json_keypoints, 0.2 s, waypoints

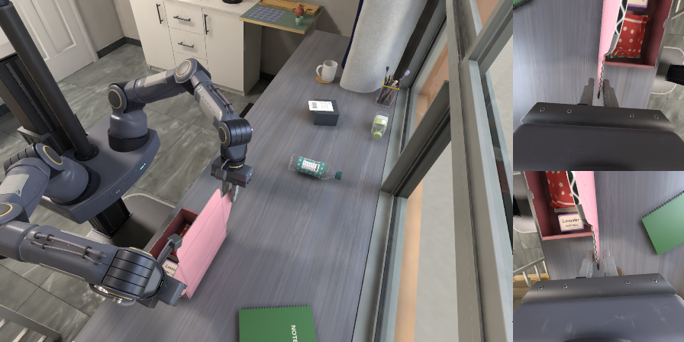R 613 -321 184, 0 22 -97, 100 -1 -1, 16. L 613 -16 186, 0 -23 -97, -100 -1 0, 16. Base. Camera 873 -464 891, -24 62 -75, 91 40 4
{"right": {"points": [613.5, -347.5, 301.4, 595.1, -320.5, 184.6, 631.0, -320.7, 184.4]}, "left": {"points": [612.8, 11.6, 302.5, 594.7, -15.6, 185.6, 630.7, -15.4, 185.5]}, "base": [0.0, 0.0, 0.000]}

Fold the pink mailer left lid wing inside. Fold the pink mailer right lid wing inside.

{"right": {"points": [614.0, -347.4, 301.5, 598.5, -320.4, 184.6, 628.3, -320.5, 184.5]}, "left": {"points": [613.3, 11.7, 301.7, 598.1, -15.4, 184.8, 628.1, -15.2, 184.7]}, "base": [-0.1, -0.1, 0.000]}
